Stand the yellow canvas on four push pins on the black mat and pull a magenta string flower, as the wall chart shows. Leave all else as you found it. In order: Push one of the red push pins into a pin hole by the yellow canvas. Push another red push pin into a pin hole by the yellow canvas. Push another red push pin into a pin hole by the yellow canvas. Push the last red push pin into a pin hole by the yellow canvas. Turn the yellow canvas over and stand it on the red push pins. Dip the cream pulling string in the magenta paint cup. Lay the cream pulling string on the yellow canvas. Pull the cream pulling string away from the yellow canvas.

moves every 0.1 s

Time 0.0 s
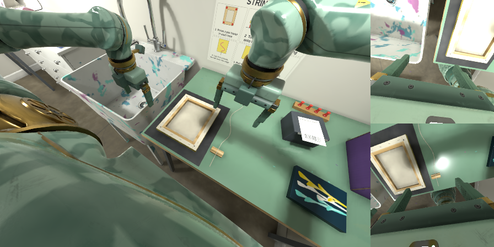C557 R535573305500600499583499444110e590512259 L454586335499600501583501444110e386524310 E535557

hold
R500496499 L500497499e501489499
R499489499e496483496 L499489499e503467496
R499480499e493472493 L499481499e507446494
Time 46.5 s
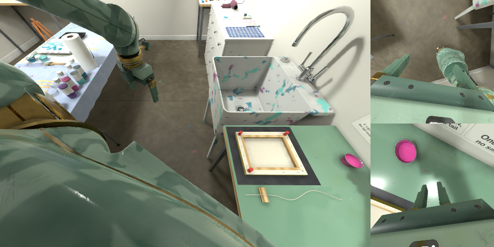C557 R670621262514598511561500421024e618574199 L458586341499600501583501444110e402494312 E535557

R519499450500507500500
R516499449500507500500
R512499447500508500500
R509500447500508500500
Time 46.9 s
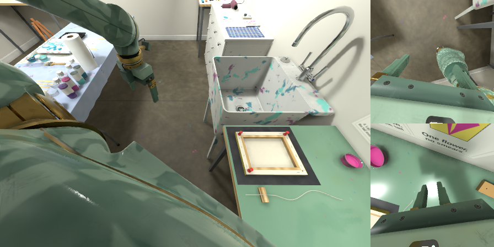C557 R677620240515598510551501414024e618570183 L458586341499600501583501444110e402494312 E535557

R506500446499507501500
R505500446499507501500
R504499446500508500500
R504499447500507500500
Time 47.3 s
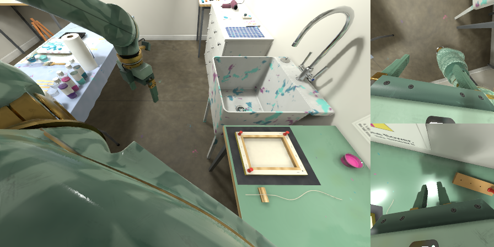C557 R680621217516598508541501409024e616561166 L458586341499600501583501444110e402494312 E535557

R504499447500507500500
R503500447499507501500
R503501447499507501500
R503502445499508500500
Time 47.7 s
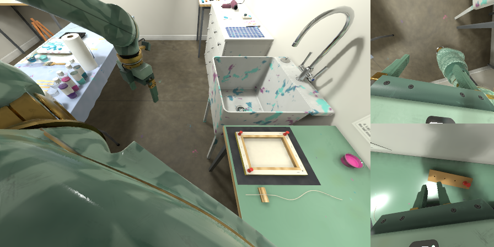C557 R682620195517598507532501405024e611556155 L458586341499600501583501444110e402494313 E535557

R503506445499508500500
R503509447499508501500
R502513459499507501500
R501516472499506500500
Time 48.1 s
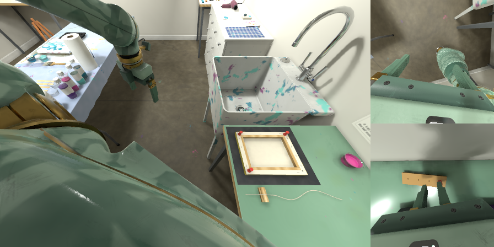C557 R684623174517598505521501402024e606561151 L458586341499600501583501444110e402494313 E535557

R500511485
hold
hold
hold
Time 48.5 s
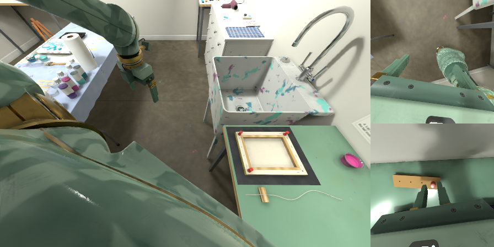C557 R684626170517598504518501402024e605562150 L458586341499600501583501444110e402494313 E535557

R499508500499501501500
R499516500
R499517500
R499515500
